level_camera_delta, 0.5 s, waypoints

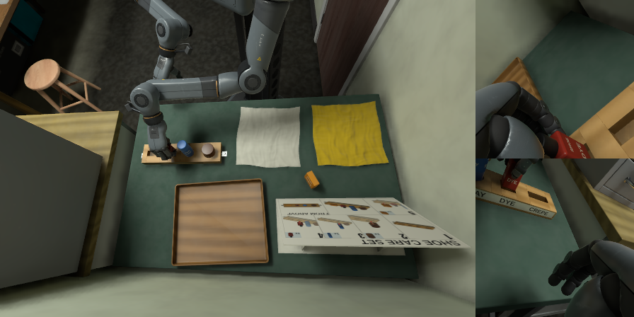R -365 752 587, 1 100 -2, -64 -1 -77, 64, tips 16 6 124, 27 87 125, 6 87 124, -16 87 121. L -361 748 301, 9 100 1, 3 -2 100, 25, tips 17 -25 124, 25 -66 125, 6 -67 125, -14 -59 121. Base. Camera 827, -11 94 32, 99 12 0

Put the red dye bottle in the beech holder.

R500500500500500500501t500500500i500500500m500500500r500500500 L501523501501500500485t503482496i499512497m500505498r500499500 B500500500
